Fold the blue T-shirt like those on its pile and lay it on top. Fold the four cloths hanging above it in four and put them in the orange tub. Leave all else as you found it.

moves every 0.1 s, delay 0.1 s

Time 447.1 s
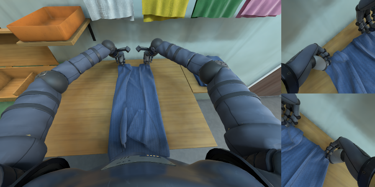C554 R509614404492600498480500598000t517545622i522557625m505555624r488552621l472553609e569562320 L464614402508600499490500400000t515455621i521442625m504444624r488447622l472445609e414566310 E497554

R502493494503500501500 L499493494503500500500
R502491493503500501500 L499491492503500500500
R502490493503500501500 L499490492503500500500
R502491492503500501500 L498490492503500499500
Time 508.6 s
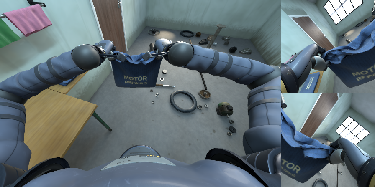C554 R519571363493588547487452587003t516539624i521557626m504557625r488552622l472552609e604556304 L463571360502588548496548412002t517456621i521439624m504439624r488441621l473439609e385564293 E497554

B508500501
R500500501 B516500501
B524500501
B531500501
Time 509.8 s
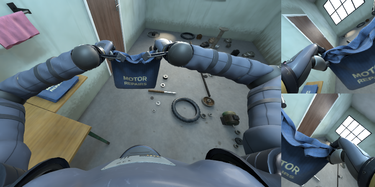C554 R519571363493588547487452587003t516539624i521557626m504557625r488552622l472552609e604556308 L463571360502588548496548412002t517456621i521439624m504439624r488441621l473439609e385564297 E497554

B571500500
B571500500
R500500500 B571500500
B571500500
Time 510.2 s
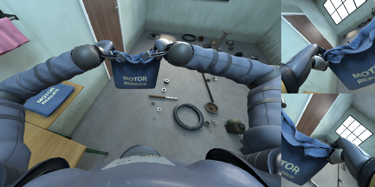C554 R519571363493588547487452587003t516539624i521557626m504557625r488552622l472552609e604556305 L463571360502588548496548412002t517456621i521439624m504439624r488441621l473439609e385564293 E497554

B569500500
B566500500
B562500500
B558500500
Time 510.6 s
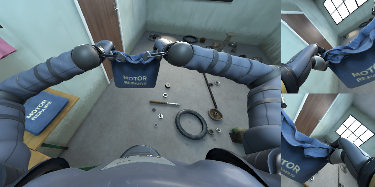C554 R519571363493588547487452587003t516539624i521557626m504557625r488552622l472552609e604556307 L463571360502588548496548412002t517456621i521439624m504439624r488441621l473439609e385563296 E497554

B553500500
B547500500
B541500500
B535500500
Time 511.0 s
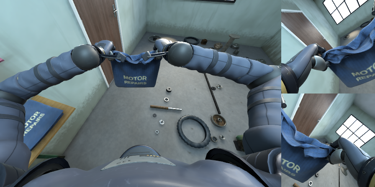C554 R519571363493588547487452587003t516539624i521557626m504557625r488552622l472552609e604556306 L463571360502588548496548412002t517456621i521439624m504439624r488441621l473439609e385563295 E497554

B528500500
B520500500
B512500500
hold
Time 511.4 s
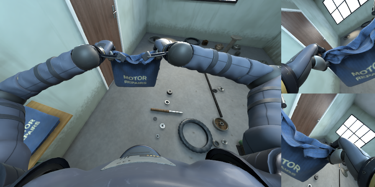C554 R519571363493588547487453587003t516539624i521557626m504557625r488552622l472552609e604556304 L463571360502588548496548412002t517456621i521439624m504439624r488441621l473439609e385563292 E497554

hold
hold
hold
hold
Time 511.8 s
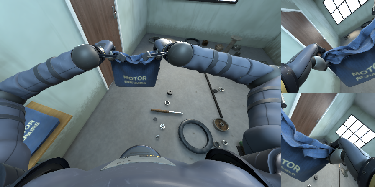C554 R519571363493588547487452587003t516539624i521557626m504557625r488552622l472552609e604556305 L463571360502588548496548412002t517456621i521439624m504439624r488441621l473439609e385564294 E497555

hold
hold
hold
hold
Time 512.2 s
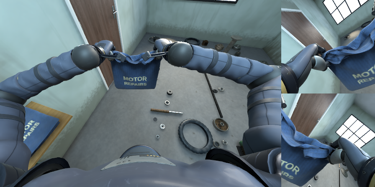C554 R519571363493588547487452587003t516539624i521557626m504557625r488552622l472552609e604556305 L463571360502588548496548412002t517456621i521439624m504439624r488441621l473439609e385564293 E497554

hold
hold
hold
hold
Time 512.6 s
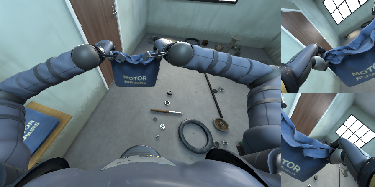C554 R519571363493588547487452587003t516539624i521557626m504557625r488552622l472552609e604556305 L463571360502588548496548412002t517456621i521439624m504439624r488441621l473439609e385564293 E497554

hold
hold
hold
hold
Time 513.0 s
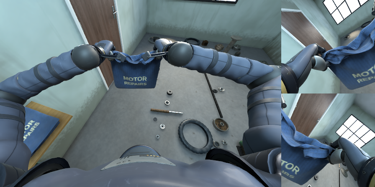C554 R519571363493588547487452587003t516539624i521557626m504557625r488552622l472552609e604556305 L463571360502588548496548412002t517456621i521439624m504439624r488441621l473439609e385564293 E497554

hold
hold
hold
hold
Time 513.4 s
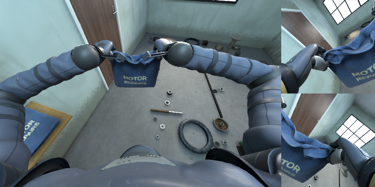C554 R519571363493588547487452587003t516539624i521557626m504557625r488552622l472552609e604556305 L463571360502588548496548412002t517456621i521439624m504439624r488441621l473439609e385564293 E497554

B500500503
B501500510
B502500519
B503500528
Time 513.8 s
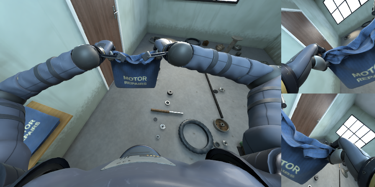C554 R519571363493588547487452587003t516539624i521557626m504557625r488552622l472552609e604556305 L463571360502588548496548412002t517456621i521439624m504439624r488441621l473439609e385564293 E497554

R498500500 L498500500 B504500536
R498500500 B504500544
B505500550
L499500499 B506500557
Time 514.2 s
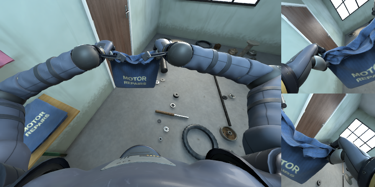C554 R518571363493588547487452587003t516539624i521557626m504557625r488552622l472552609e602556307 L462571360502588548496548412002t517456621i521439624m504439624r488441621l473439609e384564291 E497554

R499499499 B506500563
B506500568
L498499499 B507501572
R499499499 B508501577
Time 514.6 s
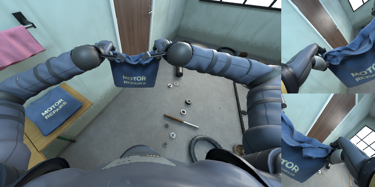C554 R518571363493588547487452587003t516539624i521557626m504557625r488552622l472552609e601556308 L462571360502588548496548412002t517456621i521439624m504439624r488441621l473439609e383564290 E497554

B508501580
B508501581
B509501582
B509501583
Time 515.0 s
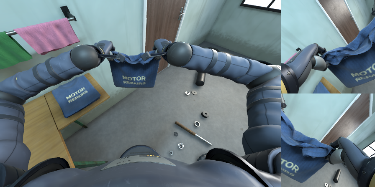C554 R518571363493588547487452587003t516539624i521557626m504557625r488552622l472552609e601556309 L462571360502588548496548412002t517456621i521439624m504439624r488441621l473439609e383563289 E497554

B508501583
B508501581
B508501578
B508501575
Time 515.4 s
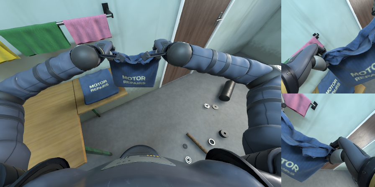C554 R518571363493588547487452587003t516539624i521557626m504557625r488551622l472552609e603556305 L462571360502588548496548412002t516456621i521439624m504439624r488441621l473439609e385563293 E497554

B507501571
B506501566
B506501560
B506500554
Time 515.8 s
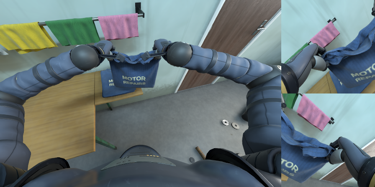C554 R518571363493588547487452587003t517539624i521557626m504557625r488551622l472552609e603556305 L462571360502588548496548412002t516456621i521439624m504438624r488441621l473439609e385563292 E497554

L501500500 B505500548
R501500500 B504500541
B503500533
R502499499 L501499499 B502500525
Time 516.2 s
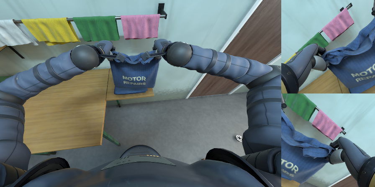C554 R518571363494588547487452587003t517539624i521557626m504557625r488551622l472552609e604556305 L462571360502588548496548412002t516456621i521439624m504438624r488441621l473439609e385564293 E497554

B501500517
R502499499 L502499499 B501500508
hold
R501500500r500499500
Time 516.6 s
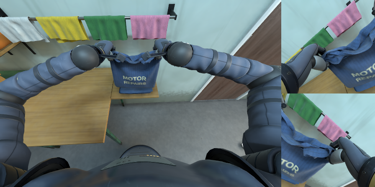C554 R519571363494588547487452587003t517539624i521557626m504557625r488551622l472552609e604556305 L463571360502588548496548412002t516456621i521439624m504438624r488441621l473439609e385564293 E497554

hold
hold
hold
hold
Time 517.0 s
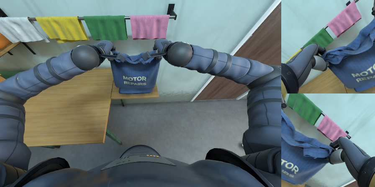C554 R519571363493588547487452587003t517539624i521557626m504557625r488551622l472552609e604556305 L463571360502588548496548412002t516456621i521439624m504438624r488441621l473439609e385564293 E497554

hold
hold
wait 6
R500501500499500500500 L500501500499500500500
R500502501497500500500 L500502500497500500500
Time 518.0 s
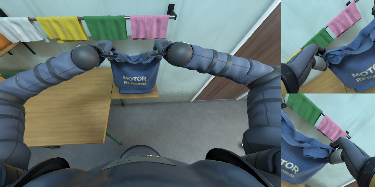C554 R519571363493588547487452587003t517539624i521557626m504557625r488551622l472552609e604556305 L463571360502588548496548412002t516456621i521439624m504438624r488441621l473439609e385564293 E497554

R500503503496500499500 L501503501496500500500
R500504504495500499500 L501504502495500500500
R501505504494500499500 L501505502494500500500
R501505504494500499500 L500505501494500501500
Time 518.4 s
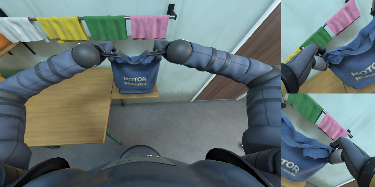C554 R519573364494590542487457590003t517539624i521557626m504557625r488551622l472552609e603556305 L463573360502590543496543410002t516456621i521439624m504438624r488441621l473439609e386563294 E497554

R501505504494500499500 L500504501494500501500
R500505504494499499500 L501504502494500500500
R500505504494500500500 L501505502494500500500
R500505504494500500500 L501505502494500500500
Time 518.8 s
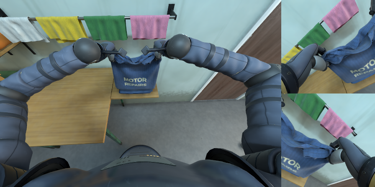C554 R519575366495594534486466593003t517539624i521557626m504557625r488551622l472552609e602555306 L463575361502594534495535406002t516456621i521439624m504439624r488441621l473439609e388563296 E497554

R500505504494500499500 L500505502494500500500
R500505504495500499500 L500505501494500500500
R501504503495500499500 L501505501494500500500
R501504503495500499500 L501504501495500501500
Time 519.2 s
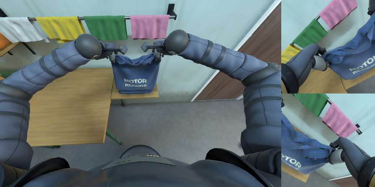C554 R519578367496597525486475596003t517539624i521557626m504557625r488551622l472552609e600555308 L463578361502597525495525403002t516456621i521439624m504439624r488441621l473439609e390563297 E497554

R501502503 L500503501497500501500
R500502502498500500500 L500502500498500500500r500501500
hold
hold
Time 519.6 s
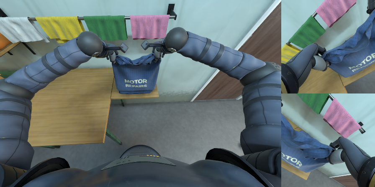C554 R519579368497598520486480597003t517539624i521557626m504557625r488551622l472552609e599555308 L463579362501598520495520402002t516456621i521439624m504439624r488442621l473439609e390562298 E497554

hold
hold
hold
hold
Ll500501500
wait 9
L500500500
R500502500 L500503501
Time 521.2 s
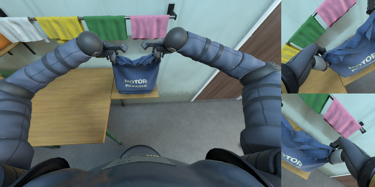C554 R519579368497598520486480597003t517539624i521557626m504557625r488551622l472552609e599555308 L463579362501598520495520402002t516456621i521439624m504439624r488442621l473440609e390562298 E497554

R500506500 L500506502
R500510500 L500510504
R500512502 L499511507
R500510506 L499509510
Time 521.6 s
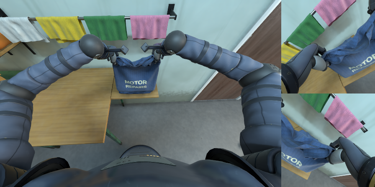C554 R519583368497598520486480597003t517539624i521557626m504557625r488551622l472552609e599556308 L463583363501598520495520402002t516456621i521439624m504439624r488442621l473440609e390564298 E497554

R499506509 L499506513
R499503512e496497503 L499504515
R499502513 L499502515e504496504
R499501515 L499501515
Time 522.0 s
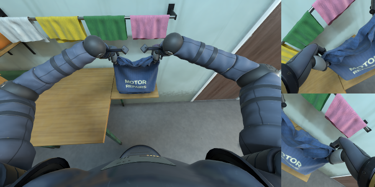C554 R519585373497598520486480597003t517539624i521557626m504557625r488551622l472552609e598557309 L463585369501598520495520402002t516456621i521439624m504439624r488442621l473440609e392565298 E497555

R498501515 L498501515
R498501515 L498501515
R498501515 L498501515
R499502515 L498501515
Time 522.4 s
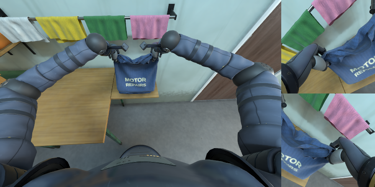C554 R518586380497598520486480597003t517539624i521557626m504557625r488551622l472552609e595557311 L462586377501598520495520402002t516456621i521439624m504439624r488442621l473440609e394564300 E497554

R499503515 L498502515
R499503515 L499503514
R498504514 L499505514
R498506513501500500500 L499506514
